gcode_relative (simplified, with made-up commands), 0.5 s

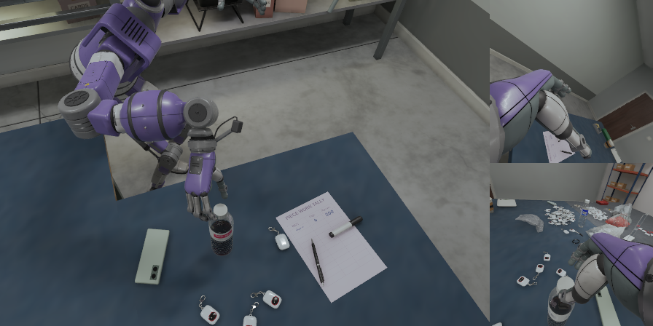R 503 -597 276, 38 -14 -91, -17 -98 7, 50, tips 15 15 124, 21 80 125, 4 80 125, -12 80 122. L 440 -120 501, 46 -87 -14, -88 -47 5, 96, tips 15 12 123, 21 -106 124, 4 -106 125, -13 -107 122. Camera 628 -963 1006, -10 56 -82, 97 23 4

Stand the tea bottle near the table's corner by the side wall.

T1 G91 G1 X1.1 Y0.9 Z-8.2 A0.0 B0.0 C0.0 S42.5
T1 M100 (thumb) -0.2 7.9 -1.0
T1 M100 (index) 0.0 -4.2 0.0
T1 M100 (middle) 0.0 -2.5 -0.2
T1 M100 (ring) 0.0 -1.4 0.0
